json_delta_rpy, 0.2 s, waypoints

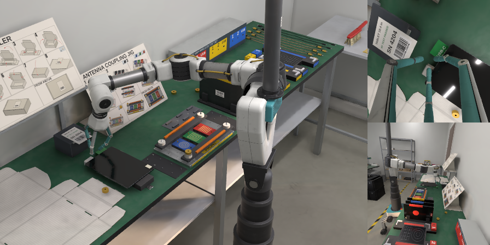R 709 18 42, 27 -7 -96, -93 25 -28, 33, tips 0 -23 200, 20 11 199, -19 12 199. Base. Camera -358 1534 1368, 33 -77 -55, -92 -40 0

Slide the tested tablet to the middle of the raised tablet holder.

{"arm": {"position": {"x": -0.6, "y": 0.6, "z": -12.3}, "thumb": {"thumb_x": 0.0, "thumb_y": 0.5, "thumb_z": -0.5}, "index": {"index_x": 0.0, "index_y": -0.5, "index_z": -0.1}, "middle": {"middle_x": -0.1, "middle_y": 0.0, "middle_z": -0.1}}, "base": {"forward": 0.0, "left": 0.1, "turn_left": 0.0}}
